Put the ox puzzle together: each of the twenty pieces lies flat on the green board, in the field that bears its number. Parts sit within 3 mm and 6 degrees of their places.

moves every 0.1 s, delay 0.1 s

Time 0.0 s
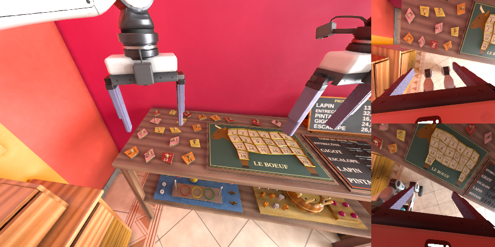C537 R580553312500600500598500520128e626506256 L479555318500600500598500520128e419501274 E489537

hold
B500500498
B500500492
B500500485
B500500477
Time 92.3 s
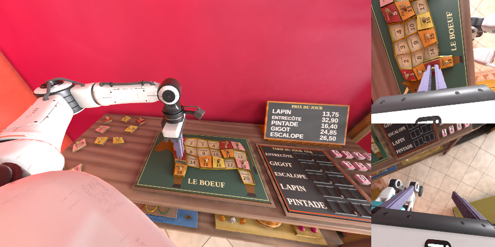C538 R616553226500600500581500441128e606506154 L494604332508600498484499401011e414541329 E536538

hold
hold
L500505501500499500500
L499510502
L499511501
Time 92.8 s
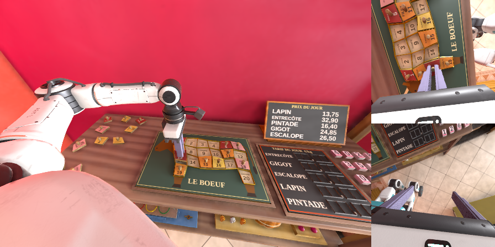C538 R616553226500600500581500441128e606506154 L495605332509600498484499401011e414541329 E536538

L500510500
L500508500
L500506500
hold
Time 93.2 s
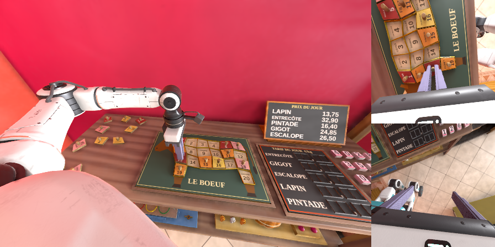C538 R616553226500600500581500441128e606506154 L495610332509600498485499401011e414543329 E536538

L500501500500500500517
hold
hold
hold
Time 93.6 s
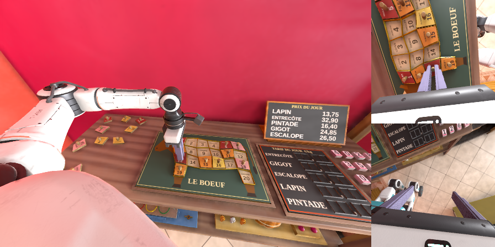C538 R616553226500600500581500441128e606506154 L495610332509600498485499401011e414543329 E536538

hold
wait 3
L499496500
L498491501
L492486503
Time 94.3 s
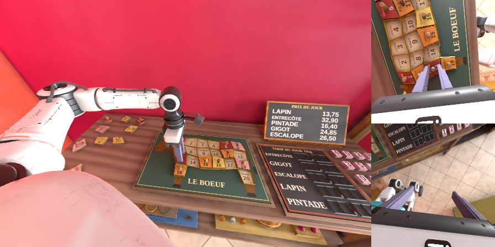C538 R616553226500600500581500441128e606506154 L494610332509600498485499401028e413543328 E536538

L483484506
L472485510500500501500
L462489514500500502500
L454494516500500502500
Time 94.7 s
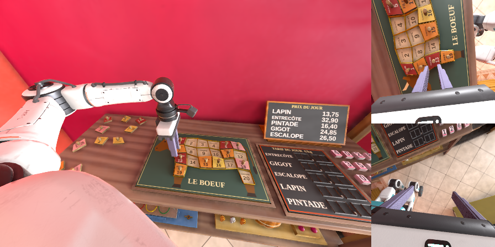C538 R616553226500600500581500441128e606506154 L487604335508600498485500401028e407541325 E536538

L449498518501500502500
L447500519
L447500519500500502500
L447500519500501503500
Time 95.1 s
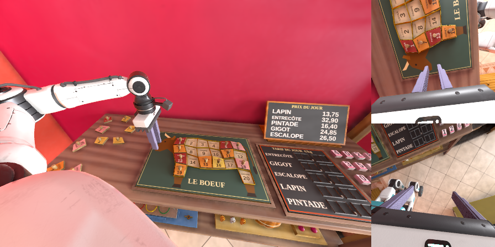C538 R616553226500600500581500441128e606506154 L466602342506600499485500401028e393540313 E536538

L448501519
L448502519501500502500
L447504519501500502500e485501479
L448506520501500502500e488502482
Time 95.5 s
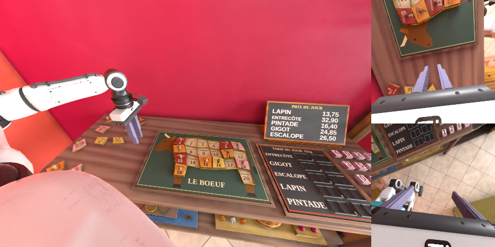C538 R616553226500600500581500441128e606506154 L443602350504600499484499401028e384539302 E536538

L450508519501500502500e490501485
L456509516501500502500e493499489
L464509513501500502500e496500493
L475507509
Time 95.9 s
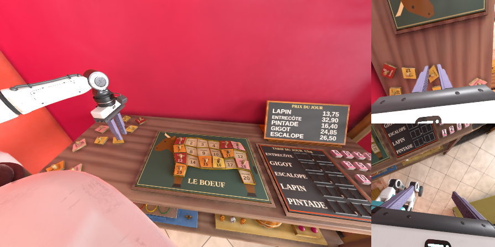C538 R616552226500600500581500442128e606505154 L423605358502600500484500401028e379539295 E536538

L485505506
hold
L498501501500501501500
L500500500
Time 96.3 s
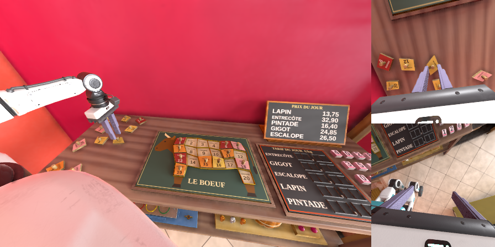C538 R616553226500600500581500441128e606506154 L414608361501600500484500401028e379539294 E536538

hold
hold
hold
L500505500
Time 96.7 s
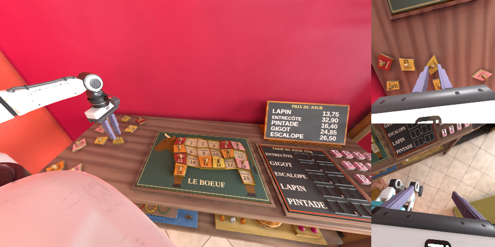C538 R616553226500600500581500441128e606505154 L414608361500600500483500401028e379539294 E536538

L500510501
L500512501
L501511500
L500508500
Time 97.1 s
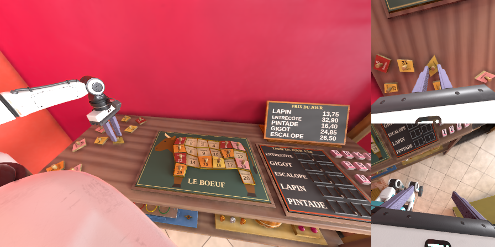C538 R616553226500600500581500441128e606505154 L414612361500600500483500401028e379539295 E536538

L500505500
hold
hold
L500500500500500500472
hold
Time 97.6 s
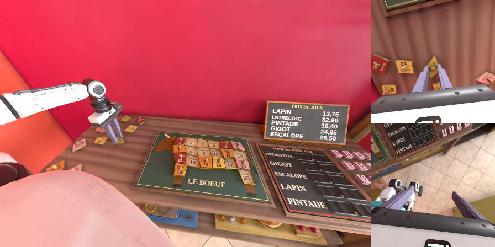C538 R616553226500600500581500441128e606505154 L414614361500600500483500401028e379539295 E536538

hold
hold
hold
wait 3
L500494500
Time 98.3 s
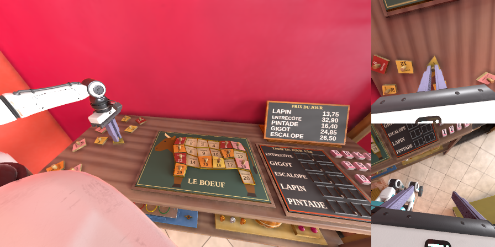C538 R616553226500600500581500441128e606505154 L414614361500600500483500401012e379539295 E536538

L501487500500499500500
L504478499500496500500
L510472498500491500500
L519471496500484500500
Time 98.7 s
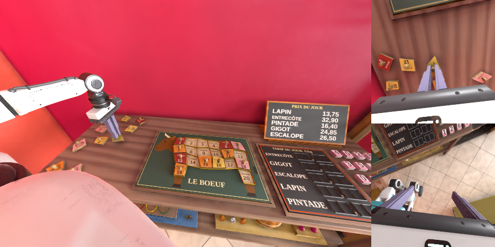C538 R616553226500600500581500441128e606505154 L415606361500600500487500401012e379539295 E536538

L527475495500477500500
L535484493499470500500
L541492492499465500500
L543498492500463500500
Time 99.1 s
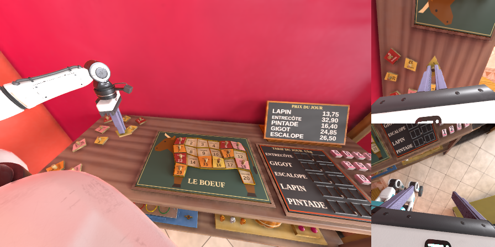C538 R616553226500600500581500441128e606505154 L428597359500600500525500403012e381539299 E536538

L543500492500462500500
L543500491500462499500
L544500491500462499500
L544500492500462499500
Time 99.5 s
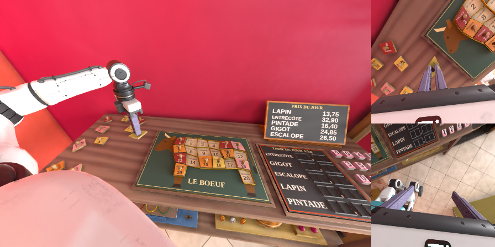C538 R616553226500600500581500441128e606505154 L447597355499600501573501432012e387539308 E536538

Re500500499 L543500492500462499500e522498523
L543500491500462499500
L543499492500462499500
L543501492499462499500
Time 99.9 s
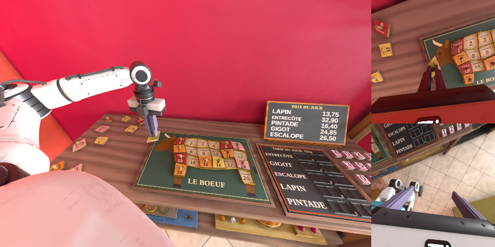C538 R616553226500600500581500441128e606506154 L466597351500600501598500482012e397539318 E536538

L543501492500462499500
L543501491500462500500
L544501491500462500500e536498518
L543505492500462499500e535499516
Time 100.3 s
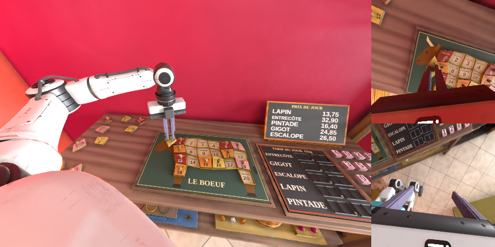C538 R616553226500600500581500441128e606506154 L485598348499600500593501537012e411540327 E536538

L541509493501463499500e534501513
L536512493500468499500e530503511
L530512494500474499500
L519510496500482499500
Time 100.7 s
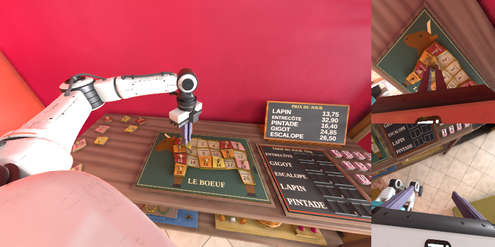C538 R616553226500600500581500441128e606505154 L500601345500600500566500575012e426540334 E536538

L511507498501490500500
L505504499500495500500
hold
hold
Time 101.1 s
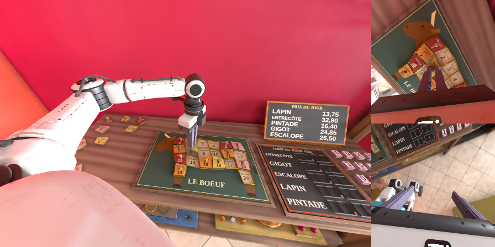C538 R616553226500600500581500441128e606506154 L506605344500600500551500586012e432541335 E536538

hold
L500505500
L499511500500501500500
L499512501
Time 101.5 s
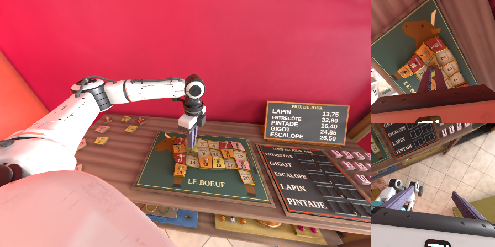C538 R616553226500600500581500441128e606506154 L506606344500600500551500586012e432541335 E536538

L499510501
L500508500
L500506500
L500503500
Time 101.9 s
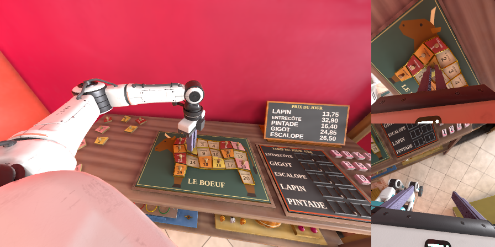C538 R616553226500600500581500441128e606506154 L506610344500600500552500586012e431543335 E536538

L500502500500500500517
hold
hold
hold
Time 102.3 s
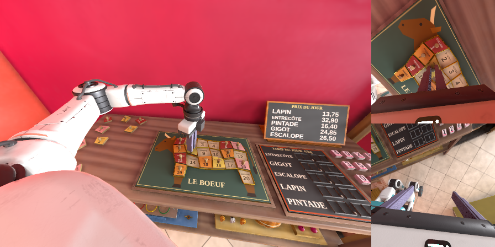C538 R616553226500600500581500441128e606506154 L506611344500600500552500586012e431544335 E536538

hold
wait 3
L500496500
L498491501
L492485504
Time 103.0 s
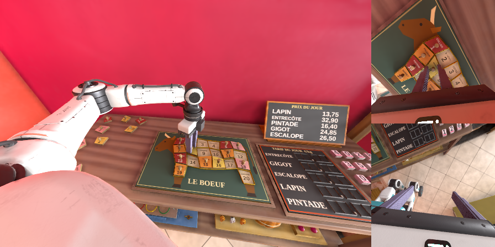C538 R616553226500600500581500441128e606506154 L506611344500600500552500586029e431544335 E536538

L485482507
L475484512500499500500
L465489517500498500500
L458494521500498500500
